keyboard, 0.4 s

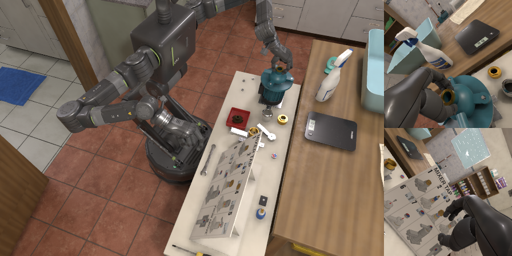R -38 904 543, 25 88 -39, 94 -32 -11, 35, tips 15 22 125, 24 72 126, 6 72 125, -10 40 66, -21 39 60. L 379 971 996, 1 100 3, -95 0 31, 26, tips 15 -24 124, 24 -65 126, 7 -66 125, -10 -43 56, -22 -42 51. Base. Camera 1976, -3 82 57, 100 4 0

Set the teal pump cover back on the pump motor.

L> f8 z3 thumb -2 23 7 index 2 -14 4 middle 1 -11 4
